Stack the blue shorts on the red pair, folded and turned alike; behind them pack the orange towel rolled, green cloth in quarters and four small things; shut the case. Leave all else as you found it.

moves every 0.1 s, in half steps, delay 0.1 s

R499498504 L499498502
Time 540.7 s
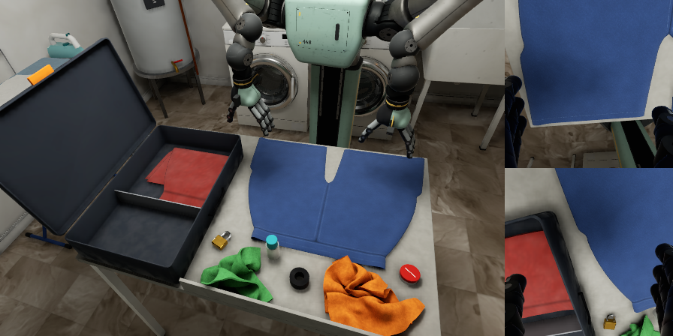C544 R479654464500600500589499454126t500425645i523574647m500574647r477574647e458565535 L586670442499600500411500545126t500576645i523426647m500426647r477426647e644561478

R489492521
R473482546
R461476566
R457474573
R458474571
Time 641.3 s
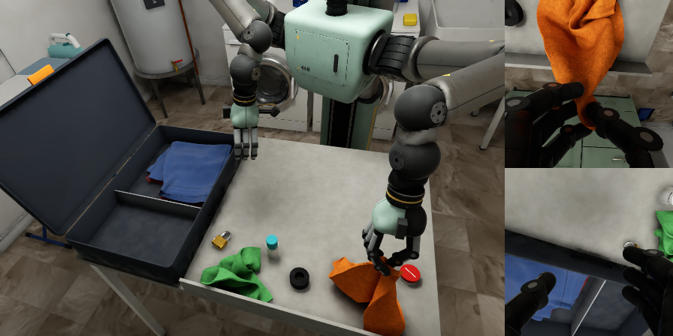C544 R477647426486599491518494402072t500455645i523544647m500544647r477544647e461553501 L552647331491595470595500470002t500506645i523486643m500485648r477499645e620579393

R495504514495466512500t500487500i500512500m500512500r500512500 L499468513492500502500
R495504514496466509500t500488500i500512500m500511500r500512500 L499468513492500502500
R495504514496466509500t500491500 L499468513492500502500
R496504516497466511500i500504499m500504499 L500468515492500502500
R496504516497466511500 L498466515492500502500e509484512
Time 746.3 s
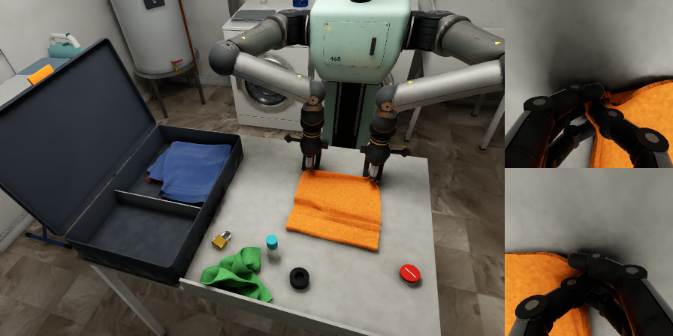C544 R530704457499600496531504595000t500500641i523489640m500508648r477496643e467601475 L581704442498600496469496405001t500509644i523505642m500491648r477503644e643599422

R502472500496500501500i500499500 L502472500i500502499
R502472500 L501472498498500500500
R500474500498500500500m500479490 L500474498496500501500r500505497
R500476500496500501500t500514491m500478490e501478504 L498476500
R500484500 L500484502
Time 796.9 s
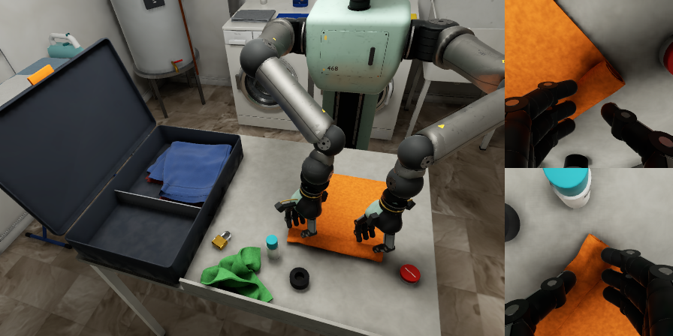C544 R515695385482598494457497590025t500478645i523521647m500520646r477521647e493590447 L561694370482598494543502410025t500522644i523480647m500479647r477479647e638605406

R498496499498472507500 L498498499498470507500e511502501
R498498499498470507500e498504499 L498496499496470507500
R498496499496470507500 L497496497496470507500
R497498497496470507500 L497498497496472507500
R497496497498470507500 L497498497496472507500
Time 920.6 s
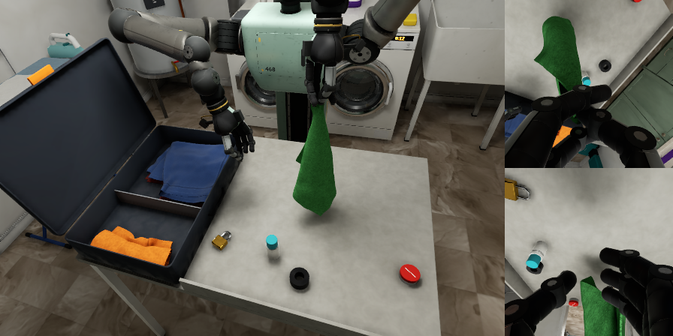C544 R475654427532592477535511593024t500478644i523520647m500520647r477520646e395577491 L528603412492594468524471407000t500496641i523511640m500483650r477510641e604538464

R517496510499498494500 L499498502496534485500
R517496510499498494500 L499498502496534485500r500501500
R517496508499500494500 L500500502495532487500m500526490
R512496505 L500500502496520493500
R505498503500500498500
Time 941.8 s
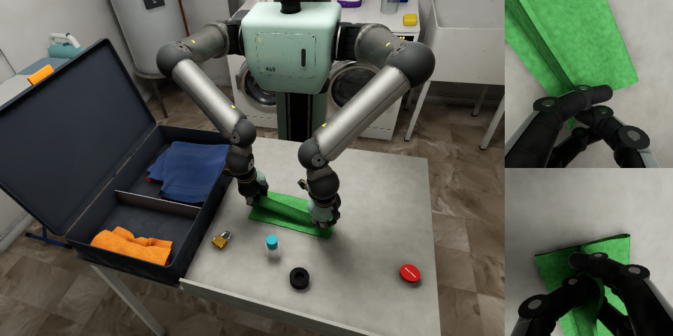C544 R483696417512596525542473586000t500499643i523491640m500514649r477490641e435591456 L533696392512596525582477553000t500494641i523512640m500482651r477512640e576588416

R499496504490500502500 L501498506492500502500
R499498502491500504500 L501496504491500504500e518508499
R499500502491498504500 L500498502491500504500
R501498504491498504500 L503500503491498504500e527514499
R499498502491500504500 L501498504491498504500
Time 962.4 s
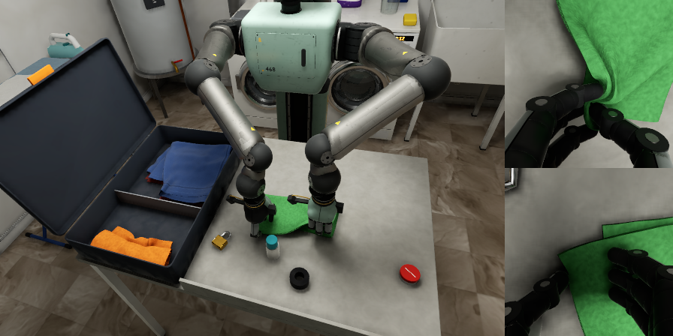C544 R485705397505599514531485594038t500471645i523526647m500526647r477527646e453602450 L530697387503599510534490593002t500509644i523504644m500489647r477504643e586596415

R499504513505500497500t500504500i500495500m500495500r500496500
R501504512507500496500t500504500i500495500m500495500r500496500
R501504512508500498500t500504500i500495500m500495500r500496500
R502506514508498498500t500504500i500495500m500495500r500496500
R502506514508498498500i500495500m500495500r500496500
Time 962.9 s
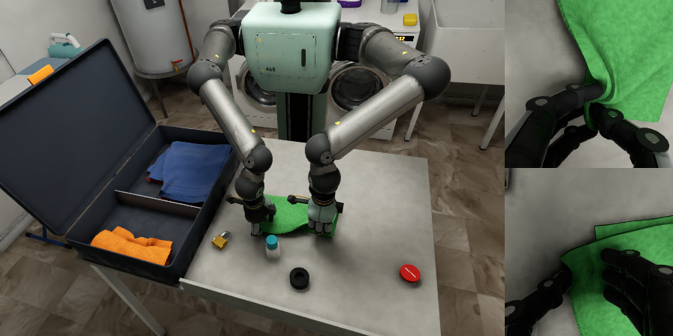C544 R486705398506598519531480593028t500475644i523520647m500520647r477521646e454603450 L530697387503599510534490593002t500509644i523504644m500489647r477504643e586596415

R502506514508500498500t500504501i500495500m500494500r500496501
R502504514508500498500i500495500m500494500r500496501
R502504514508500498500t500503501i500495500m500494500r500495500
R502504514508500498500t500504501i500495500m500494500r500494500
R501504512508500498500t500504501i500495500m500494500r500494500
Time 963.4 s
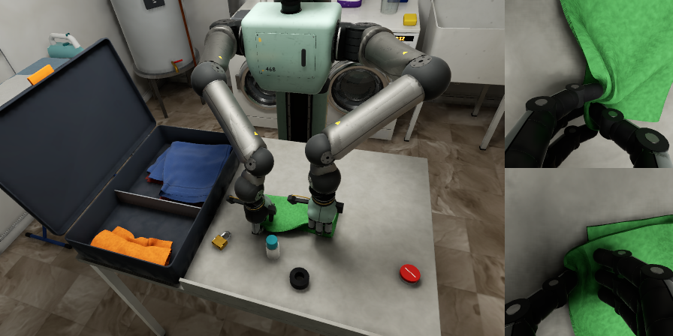C544 R486705400508597524530475592015t500480645i523513647m500513647r477515647e457604450 L530697387503599510534490593002t500509644i523504644m500489647r477504643e586596415

R501504512t500504500i500495500m500494499r500495500
R501504512505500497500t500505500i500495500m500493499r500494500
Rt500505500i500495500r500494500
Rt500505500i500495500m500494500r500494500
Rt500500499i500494499m500493499r500493499
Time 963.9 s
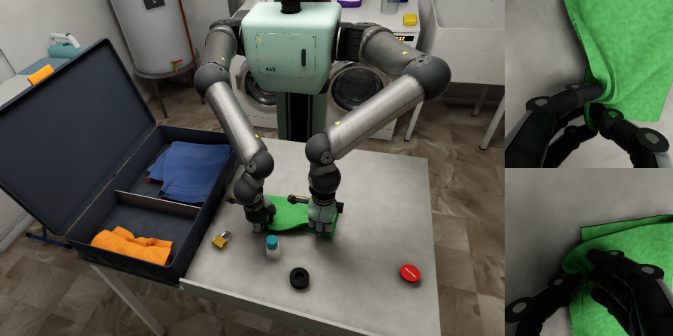C544 R486705401510596527530471591006t500484645i523507647m500508647r477508647e459606450 L530697387503599510534490593002t500509644i523504644m500489647r477504643e586596415

Rt500500499i500493499m500498499r500493499
Rt500512496i500493497m500493497r500493497
Rt500522490i500490494m500488494r500490494
Rt500529485i500486492m500484492r500487492
Rr500489494
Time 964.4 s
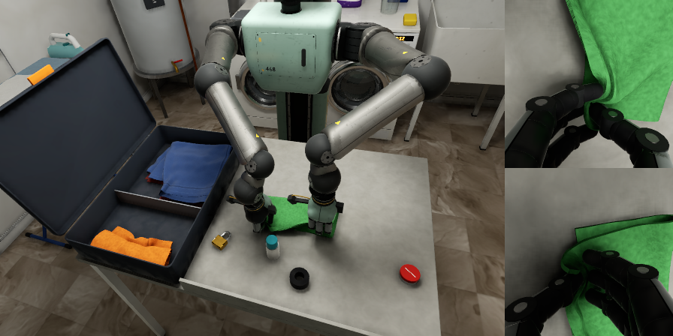C544 R487705401510596528530470591003t500486645i523502646m500506647r477501645e459606450 L530697387503599510534490593002t500509644i523504644m500489647r477504643e586596415

R498502507t500525486i500489494
R498500507t500524487i500492496
R497500505
R499500504
R499498504
R499496504
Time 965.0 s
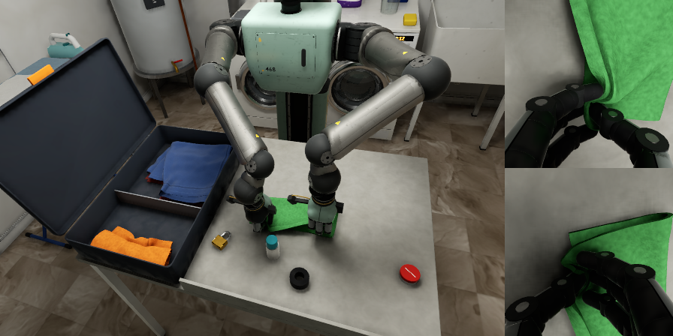C544 R487705401510596528530470591002t500488644i523497643m500508647r477499644e459605450 L530697387503599510534490593002t500509644i523504644m500489647r477504643e586596415

R497494505
R497490505
R499484504
R499480504
R498478507497500503500
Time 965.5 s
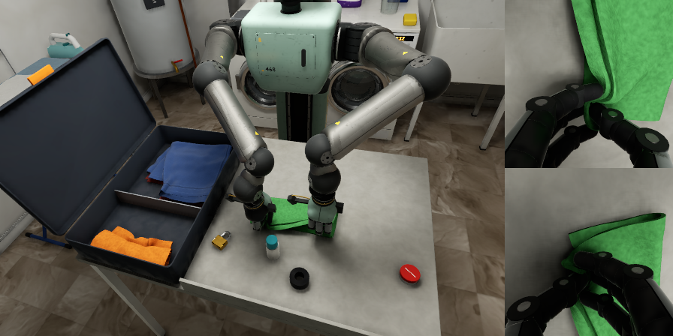C544 R487703401510595528530470591001t500491643i523495642m500509648r477495643e458604450 L530697387503599510534490593002t500509644i523504644m500489647r477504643e586596415

R494476510493500504500m500480491
R495476512488500503500
R494476510488500503500
R496486507t500511494i500498500m500482492
Rr500499500
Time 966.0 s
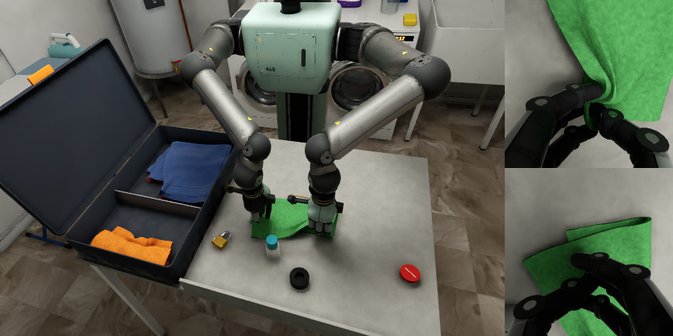C544 R486697403507598521531478593000t500501638i523491640m500508648r477491640e450597451 L529697387503599510534490593002t500509644i523504644m500489647r477504643e586596415

R501498504i500499500
Rt500511494i500500499m500481491r500501501
Ri500501500
R497498503498498499500m500482491
R494494501494486500500t500501499i500510503m500492495r500509503
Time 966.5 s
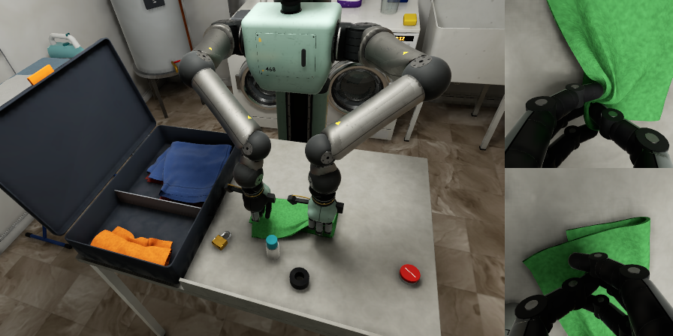C544 R486697403507598521530478593000t500501639i523491640m500509649r477491641e450597451 L530697387503599510534490593002t500509644i523504644m500489647r477504643e586596415

R492492500489474499500t500481504i500524506m500510499r500524505
R492490500487468499500t500471505i500529505m500519499r500529505
R491490498487468499500t500473505i500530503r500530503
R489492499489468499500t500477503m500515500r500521502
R489494499487468499500t500487501
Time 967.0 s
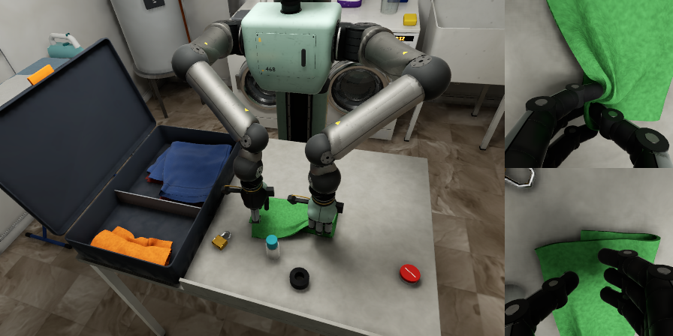C544 R484695402503599512506488599030t500478644i523522646m500525648r477522646e446592453 L530697387503599510534490593002t500509644i523504644m500489647r477504643e586596415

R491494498487470499500i500505500m500504499r500505500
R492494500487468499500
R494494500487468499500t500499501m500500499
R493496498487468499500
R493496498487468497500
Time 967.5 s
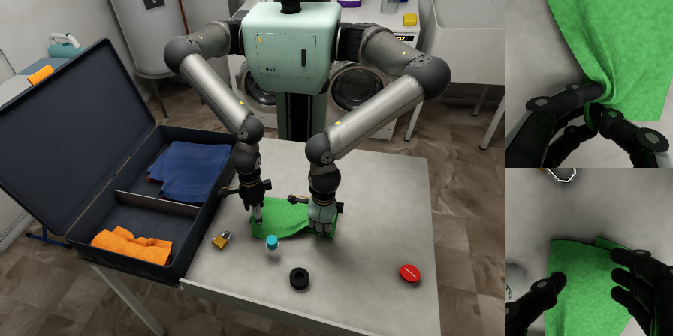C544 R482694400502600501476499597045t500468645i523529646m500530647r477530647e442587455 L530697387503599510534490593002t500509644i523504644m500489647r477504643e586596415

R495496497487468497500
R495498497491468498500
R496500499494468500500
R495498497496466501500
R497498497500464500500
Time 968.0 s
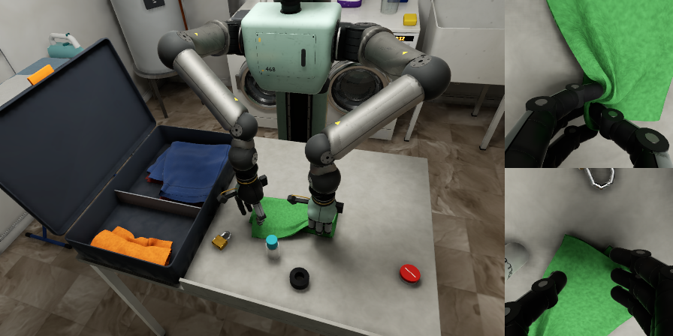C544 R481694399504600493448508585044t500468645i523529646m500530646r477530647e438584457 L530697387503599510534490593002t500509644i523504644m500489647r477504643e586596415

R499500496500466500500e505512495
R499502496500466500500
R497502497500466500500
R499502496500466500500e509506496
R501504496500466500500e508518492
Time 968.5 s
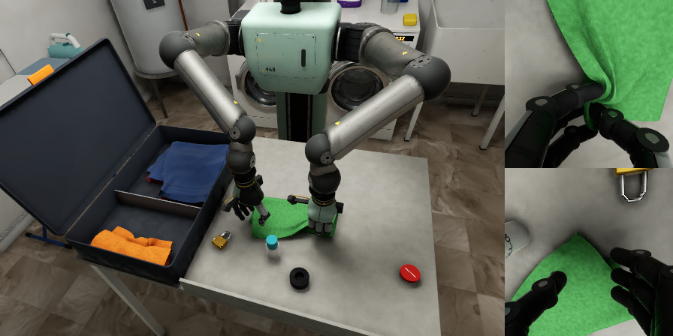C544 R480694397505600495423507564044t500468645i523529646m500530646r477530647e439584457 L530697387503599510534490593002t500509644i523504644m500489647r477504643e586596415

R501506496500466502500e506522492
R501506496500466502500
R499508496500466500500e509514494
R499508496500466500500e508520492
R501512496500466500500e512522491
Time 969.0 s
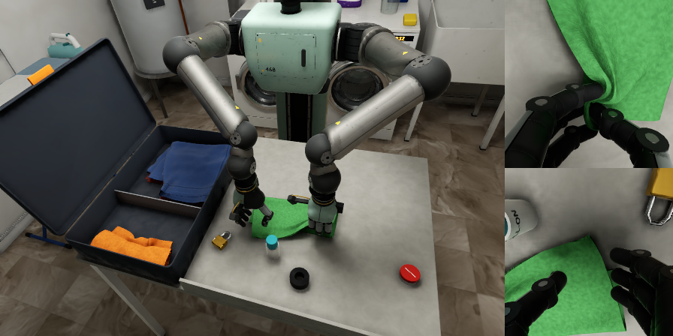C544 R481696395506600497407506536044t500468645i523529646m500530646r477530647e441587455 L530697387503599510534490593002t500509644i523504644m500489647r477504643e586596415

R503526495500470500500e515532488
R503538495500476500500e512540489
R501534498500486500500e512540489
R498522500e507524494
R499514502
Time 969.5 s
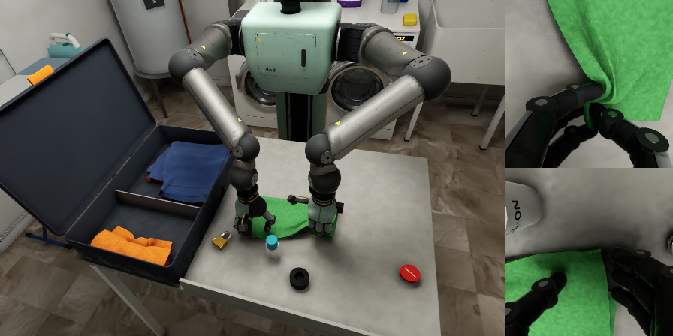C544 R481704393506600499401506515044t500468645i523529646m500530646r477530647e443595453 L530697387503599510534490593002t500509644i523504644m500489647r477504643e586596415

R499510504
R501504504
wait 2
R500502502t500504499i500497500m500497500r500497500
R502502501500500498500t500506499i500496500m500495500r500495500
R504502501500498498500
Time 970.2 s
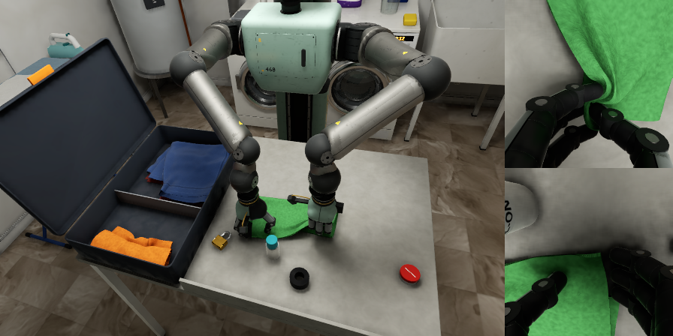C544 R481706393506600499401506516044t500469645i523529646m500530646r477530646e444597452 L530697387503599510534490593002t500509644i523504644m500489647r477504643e586596415

R506502500499498496500t500505500i500496500m500495500r500495500
R506502500499498496500t500504500i500496500m500496500r500495500
R506502500499498496500t500504500m500496500
R506502500t500504500i500496500m500496500r500496500
R506502500499498496500t500504500i500496500m500496500r500496500
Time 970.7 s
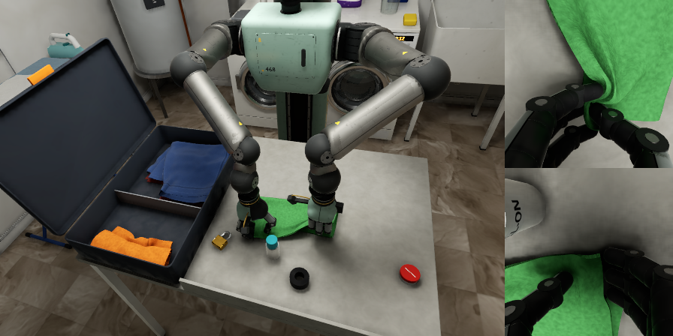C544 R483706393508600499401508514031t500475644i523523646m500524646r477524646e444597452 L530697387503599510534490593002t500509644i523504644m500489647r477504643e586596415

R507502502499496496500t500504500m500496500r500496500
R507502502t500504500i500496500m500496500r500496500
R506502500499498496500t500504501i500496501m500496501r500496501
R506502500499498496500t500504501m500496501r500496501
R504502501t500504500i500496500m500496500r500496500
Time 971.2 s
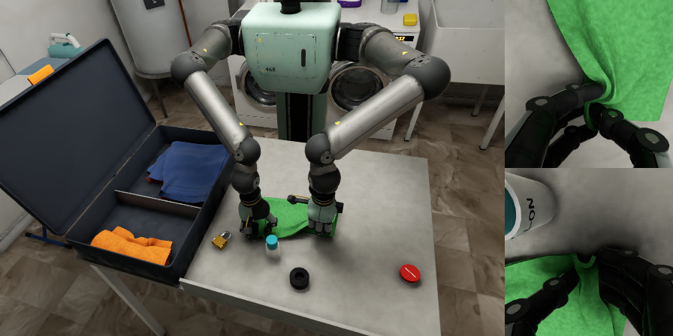C544 R485706393510599499401510511020t500481645i523518646m500518646r477520646e444597452 L530697387503599510534490593002t500509644i523504644m500489647r477504643e586596415

R506504500499498496500t500505500i500495500m500495500r500495500
R506504500499496496500t500505500i500495500m500495500r500495500
R507502502t500505500i500495500m500495500r500496500
R505502503500498498500t500505500i500495500m500495500r500495500
Rt500506500i500495500m500495500r500495500
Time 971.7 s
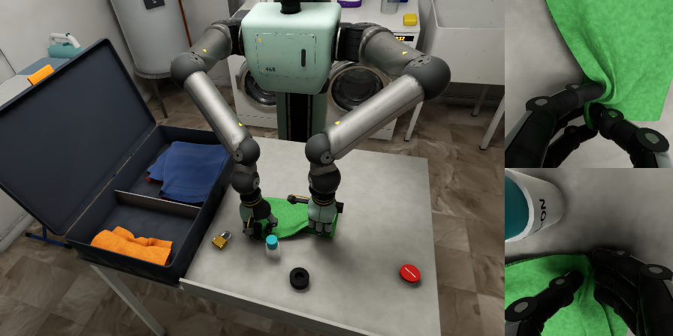C544 R486706392512599499401512509010t500486645i523512647m500513647r477514647e444598452 L530697387503599510534490593002t500509644i523504644m500489647r477504643e586596415

Rt500506500i500495500m500494500r500495500
Rt500506500i500495500m500494500r500495500
Rt500502499i500494500m500494500r500495500
Ri500494500m500493499r500494500
Ri500494500m500498499r500494500
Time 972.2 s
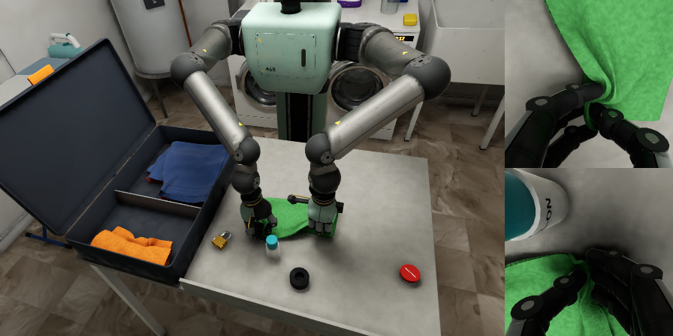C544 R487706392513599499401513509004t500489647i523506647m500510648r477508647e444598452 L530697387503599510534490593002t500509644i523504644m500489647r477504643e586596415

Ri500496499r500494499
R501504504t500513495i500495497m500492497r500495497
Rt500522490i500491495m500487495r500492495
Rt500529484i500488493m500482493r500489493
hold
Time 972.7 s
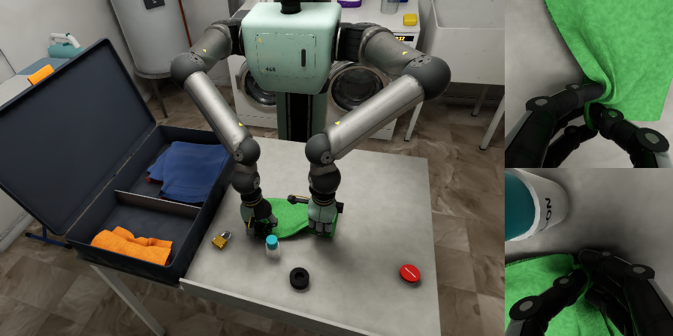C544 R487706392513599499401513509002t500489646i523499645m500509647r477501645e444598452 L530697387503599510534490593002t500509644i523504644m500489647r477504643e586596415

Rr500493496
Ri500496498r500496498
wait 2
R497500503m500481492
R497496503
R497490505500502502500
R497484505500504502500
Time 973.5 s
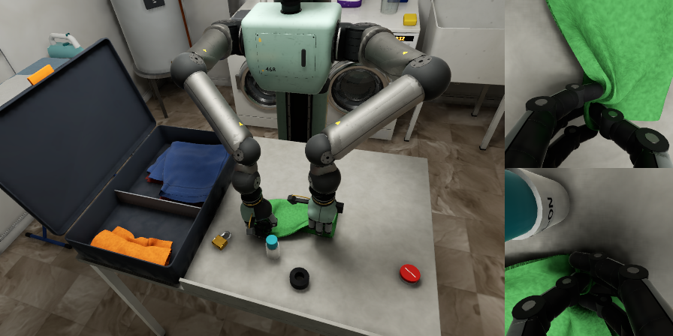C544 R487706392513599499401513509001t500492645i523491641m500511648r477494641e444598452 L530697387503599510534490593002t500509644i523504644m500489647r477504643e586596415

R498478509499508502500m500479492
R495474514499510504500
R494474518501512506500
R493474520501516506500r500498499
R493476522501520504500
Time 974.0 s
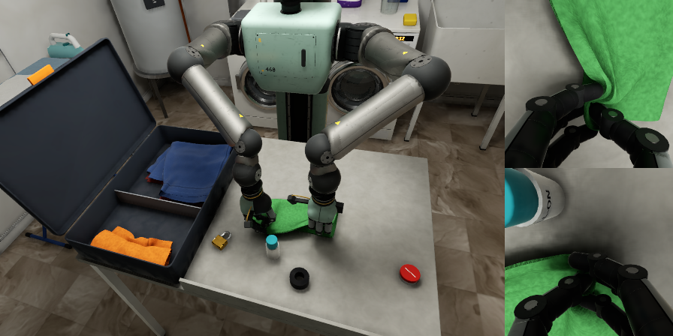C544 R486700394509600498402509516001t500495644i523490641m500513648r477493641e443593453 L530697387503599510534490593002t500509644i523504644m500489647r477504643e586596415

R493476520501518504500m500477491
R493484514
R498494507
hold
R499500502500502500500
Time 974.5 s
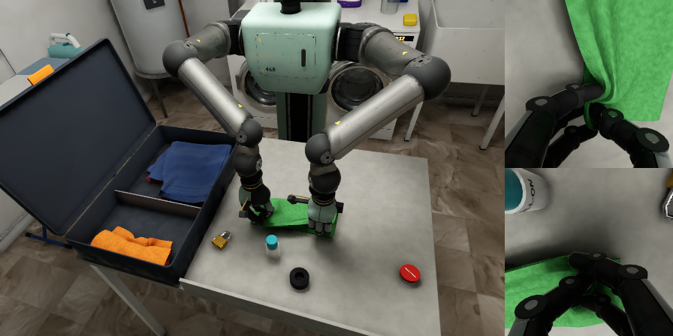C544 R485696398506600498404506527000t500495644i523490641m500513649r477493641e440590455 L530697387503599510534490593002t500509644i523504644m500489647r477504643e586596415

hold
R499498502500500500500
R499496504 L500496506
R501486512 L503488514498502500500
R502476522500502500500 L505478521496504501500
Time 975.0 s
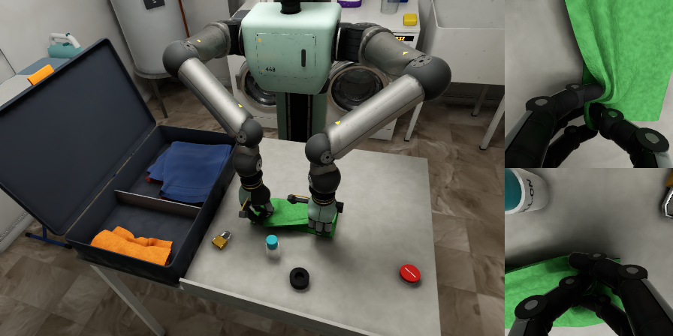C544 R485696398506600498404506528000t500495644i523490641m500513649r477493641e440590455 L530697388503600509534490593002t500509644i523504644m500489647r477504643e587596415

R503472528 L507472527
R504474530500502500500 L508474531498502500500
R504476530500504500500 L510478530496502501500
R504478530 L510480530496504501500
R507484533500502502500 L511484534498504500500
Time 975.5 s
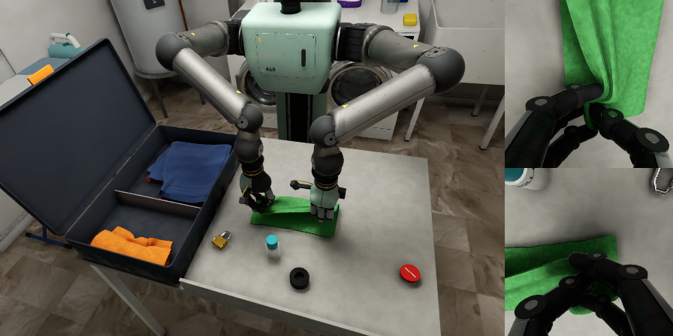C544 R486689405505600498405506530000t500495644i523490641m500513649r477493641e436585457 L532691395502600506537494593002t500509644i523504644m500489647r477504643e593593417

R507490535 L511488536498504500500
R508494537 L511492536496502501500
R506496538 L509494537496502501500e520494507
R508498537 L509496537498502500500e516494506
R508498537 L511496536e516496506
